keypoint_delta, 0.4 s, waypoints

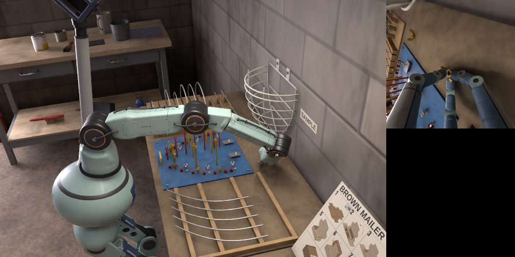R 244 1047 1394, -13 74 66, 13 67 -73, 7, tips 0 -18 147, 7 4 146, -8 4 146. Base. Camera 1871, -4 53 85, 100 7 0

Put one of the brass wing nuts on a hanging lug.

R488464484501503497500497503i486499493m513499494 B500500500
